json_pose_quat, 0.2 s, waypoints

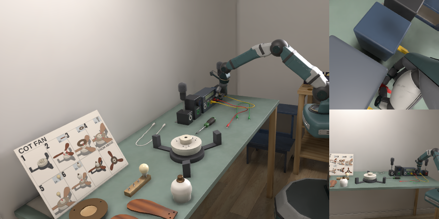R 662 -215 34, 42 47 -77, -29 -74 -61, 2, tips 16 34 106, 18 56 109, 6 46 61. Base. Camera 464 1680 746, 27 -89 -37, -96 -25 -10
{"arm": {"position": [0.662, -0.215, 0.034], "rotation": [0.294, -0.919, 0.208, -0.162], "gripper": 0.002, "thumb": [0.016, 0.034, 0.106], "index": [0.018, 0.056, 0.109], "middle": [0.006, 0.046, 0.061]}, "base": [0.000, 0.000, 0.000]}

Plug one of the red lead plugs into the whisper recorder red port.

{"arm": {"position": [0.652, -0.220, 0.047], "rotation": [0.293, -0.917, 0.215, -0.164], "gripper": 0.004, "thumb": [0.017, 0.033, 0.106], "index": [0.019, 0.057, 0.109]}}
